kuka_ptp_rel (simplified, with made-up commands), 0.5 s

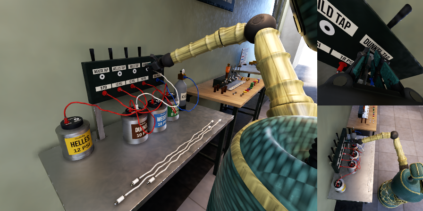R joints 146 32 17 89 -141 -18 -98, 1011 -405 449, 95 -6 -31, 9 -90 42, 14. Torso joints 501. Base. Camera 81 315 638, 69 -60 -39, -66 -75 0

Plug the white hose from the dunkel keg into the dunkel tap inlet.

PTP_REL {A1 -3.60, A2 2.94, A3 5.09, A4 -1.56, A5 -5.91, A6 -1.37, A7 1.15}
GRIP(0.0)
SET_base({forward -0.1, left 0.0, turn_left -0.07})
